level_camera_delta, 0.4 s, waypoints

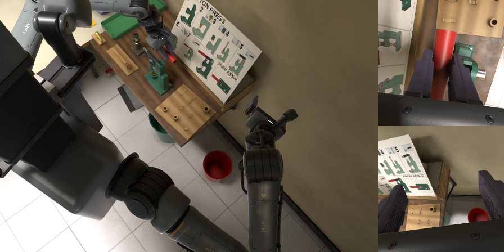R 262 822 373, 32 59 74, 80 26 -55, 94. L -60 1061 739, 32 94 -15, -74 15 -66, 24. Base. Camera 1310, 2 93 36, 100 -3 0

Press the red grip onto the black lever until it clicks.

R500500500500500500500 L398501601502502498476 B500500500
